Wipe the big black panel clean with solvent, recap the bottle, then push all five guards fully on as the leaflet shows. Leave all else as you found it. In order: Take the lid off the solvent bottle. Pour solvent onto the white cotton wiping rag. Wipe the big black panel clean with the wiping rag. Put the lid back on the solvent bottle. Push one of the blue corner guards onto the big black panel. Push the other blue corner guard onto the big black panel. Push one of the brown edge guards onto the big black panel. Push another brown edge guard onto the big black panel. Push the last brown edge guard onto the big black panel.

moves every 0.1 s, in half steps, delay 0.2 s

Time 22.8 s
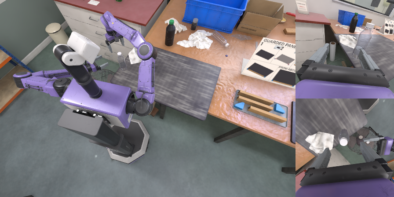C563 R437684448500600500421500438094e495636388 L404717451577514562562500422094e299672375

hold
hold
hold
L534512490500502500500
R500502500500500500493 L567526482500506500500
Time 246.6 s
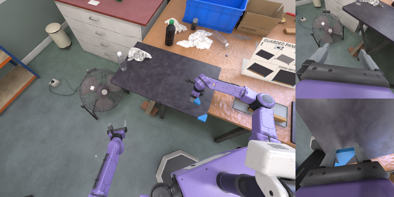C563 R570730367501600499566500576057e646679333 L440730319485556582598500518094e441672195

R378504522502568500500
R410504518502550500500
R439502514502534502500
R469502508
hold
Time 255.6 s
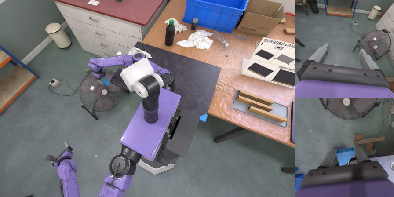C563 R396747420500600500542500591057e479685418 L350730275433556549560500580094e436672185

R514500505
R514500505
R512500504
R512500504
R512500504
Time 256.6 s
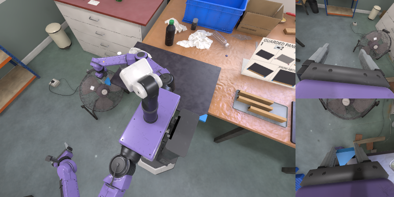C563 R399747421500600500542500591057e482685420 L350730274433556549559500580094e436672185

R500500500500500500500
hold
R500500500
R495502496
R489504495
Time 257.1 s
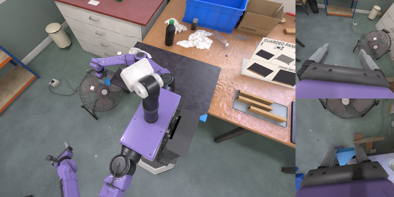C563 R399747421500600500542500591057e482685420 L350730275433556549560500580094e436672185

R483504493
R484504495
R488502496
hold
hold
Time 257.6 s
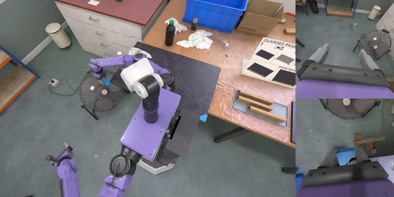C563 R396748420500600500542500591057e479685418 L350730275433556549560500580094e436672185

hold
R503500500
R506500502
R510500503
R513500507
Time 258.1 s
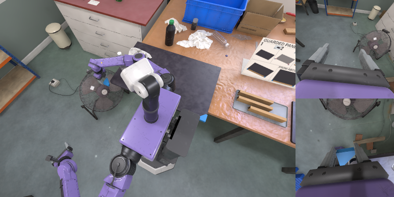C563 R396748420500600500542500591057e480685418 L350730275433556549560500580094e436672185

R514500505
R514500505
R514500505
R514500505
R514500505
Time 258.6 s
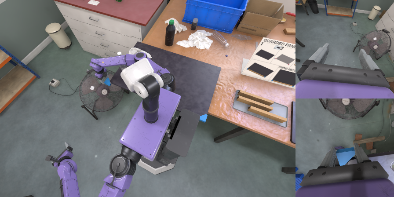C563 R399748421500600500542500591057e482686420 L350730275433556549560500580094e436672185

R513500502
R514500505
R514502505
R514502505
R514502505
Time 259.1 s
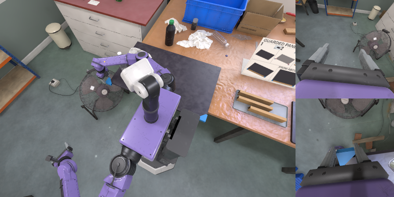C563 R401747422500600500542500591057e485685422 L350730275433556549560500580094e436672185

R514502505
R514502505
R512502504
R513502507
R513502507
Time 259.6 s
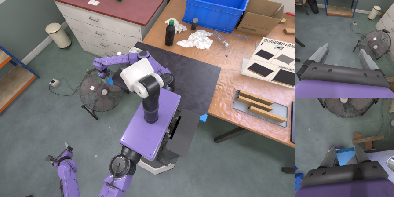C563 R404747423500600500542500591057e488685423 L350730275433556549560500580094e436672185

R514502505
R514502505
R514502505
R511502505
R499500502500500500500
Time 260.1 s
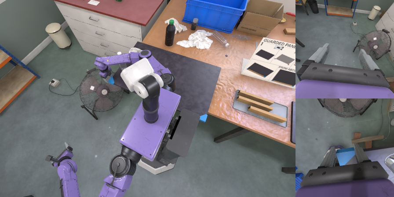C563 R407747423500600500543501590057e490685425 L350730274433556549560500580094e436672185

hold
hold
hold
hold
hold
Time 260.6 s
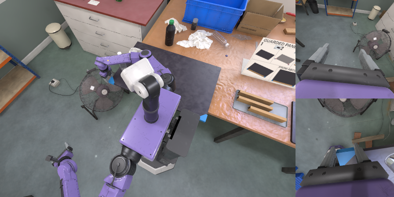C563 R407747423500600499543501590057e490685425 L350730275433556549560500580094e436672185

R499502502500498500511
hold
hold
R500500500
hold
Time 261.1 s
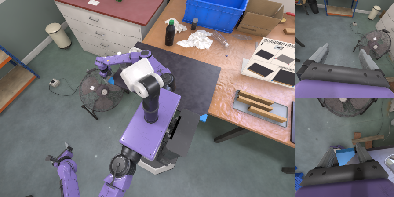C563 R406748424500600499542501591068e490685425 L350730275433556549560500580094e436672185

hold
R498498503
R485498507
R476500512
R479500509
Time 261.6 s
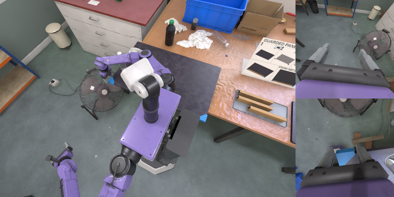C563 R406748424500600499542501591068e489685424 L350730275433556549560500580094e436672185

hold
R497500500502500501500
R500500500502500501460
R500500500502500501460
R500500500500500500463
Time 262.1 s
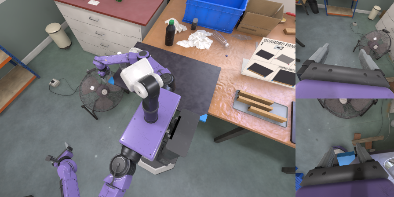C563 R403748425500600500542500591059e487685423 L350730275433556549560500580094e436672185

hold
hold
hold
hold
hold
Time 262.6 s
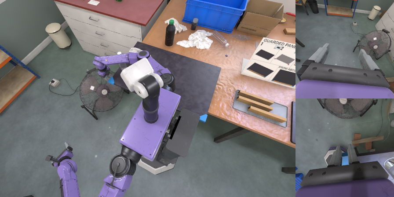C563 R403748425500600500542500591022e487685423 L350730275433556549560500580094e436672185

R502500501
R507504500
R513508499
R511508498
hold
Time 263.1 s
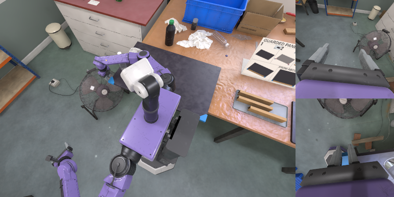C563 R404748425500600500542500591022e488685423 L350730275433556549560500580094e436672185

R501502498
hold
hold
R503500500
R504498498
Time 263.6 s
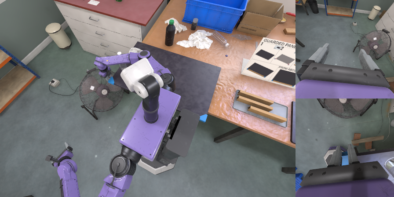C563 R405749425500600500542500591022e488686424 L350730275433556549560500580094e436672185

R508498496
R509498494
R511500495
R511500495
R510500497
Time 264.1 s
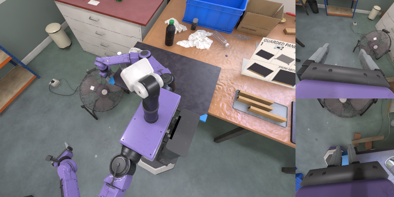C563 R406749424500600500542500591022e489686424 L350730275433556549560500580094e436672185

R508500496
R500500500500500500500
hold
hold
hold
